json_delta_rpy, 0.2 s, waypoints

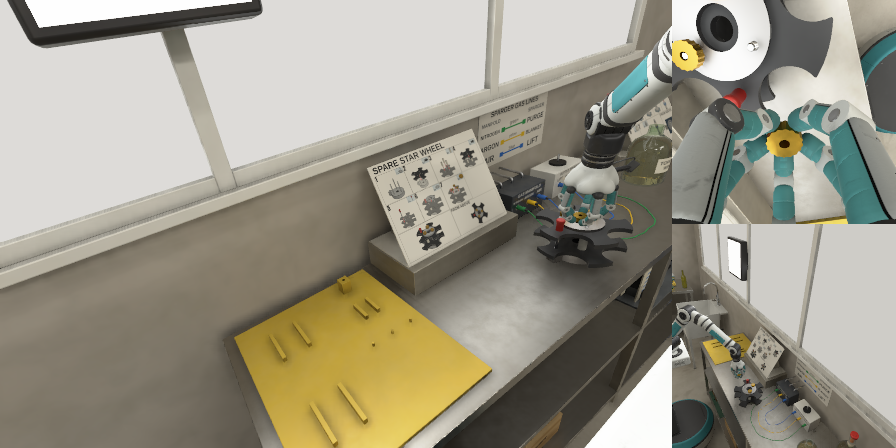R 447 -434 1002, 9 -6 -99, -20 98 -8, 23, tips 0 -19 146, 19 -7 146, 12 16 146, -11 15 146, -18 -6 145. Base. Camera 105 424 1489, 78 -39 -48, -52 -84 -16

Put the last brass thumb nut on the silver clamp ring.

{"arm": {"position": {"x": 5.6, "y": -49.0, "z": -0.9}, "rotation": {"roll": 2.4, "pitch": 3.4, "yaw": 5.6}, "grip": 0.05, "thumb": {"thumb_x": 0.0, "thumb_y": 9.6, "thumb_z": -5.2}, "index": {"index_x": -13.6, "index_y": 4.8, "index_z": -8.0}, "middle": {"middle_x": -8.0, "middle_y": -11.0, "middle_z": -7.0}, "ring": {"ring_x": 9.2, "ring_y": -11.7, "ring_z": -7.8}, "little": {"little_x": 12.9, "little_y": 4.7, "little_z": -7.0}}, "base": {"forward": -0.1, "left": -0.1, "turn_left": 0.0}}
